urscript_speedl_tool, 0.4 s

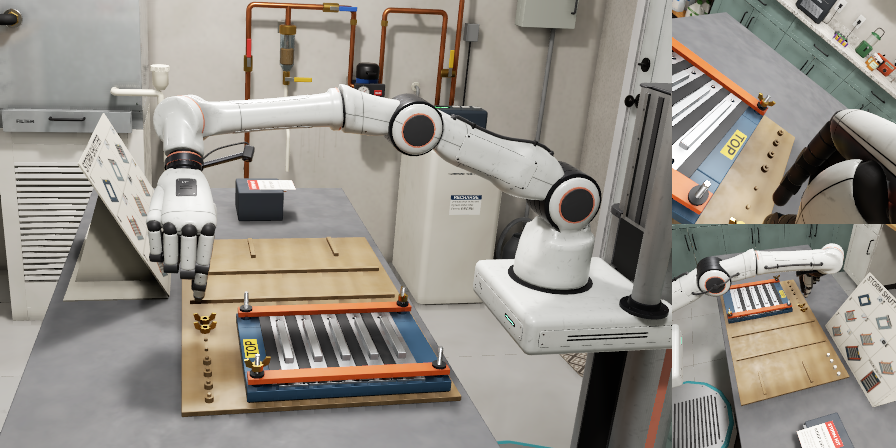R -202 547 1184, 1 100 -7, 18 -8 -98, 1, tips 21 50 177, 22 83 178, 9 62 105, -14 57 93, -30 56 84. Base. Camera 645, 2 34 94, 100 -5 0

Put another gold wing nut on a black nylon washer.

speedl(in_tool([-0.026, -0.083, 0.048, 0.00, 0.00, 0.00]), a=5)
rq_move(253)
set_thumb([0.000, 0.000, 0.000])
set_index([0.000, 0.000, 0.000])
set_middle([0.000, 0.000, 0.000])
set_ring([0.000, 0.000, 0.000])
set_little([0.000, 0.000, 0.000])
set_base([0.000, 0.000, 0.000])
